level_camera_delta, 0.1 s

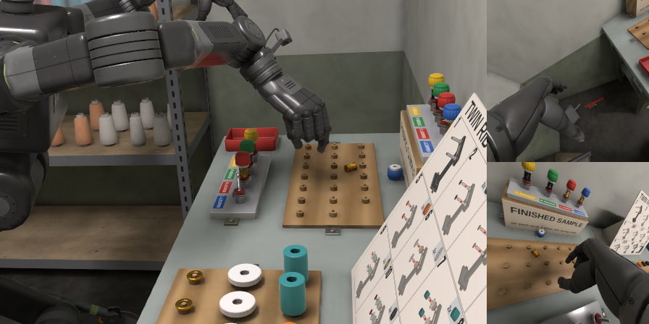R 91 421 1067, 13 99 8, 76 -5 -65, 21, tips 15 20 125, 15 69 126, 6 43 75, -10 40 66, -21 39 59. L -79 312 1563, 0 100 0, -99 0 -12, 96, tips 15 12 123, 21 -106 124, 4 -106 125, -13 -107 122, -28 -104 102. Base. Camera 508, -3 39 92, 100 7 0

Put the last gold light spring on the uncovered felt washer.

R548522526509523496492t500506499i500495499m500500500l500500500 L500500500500500500500 B500500500
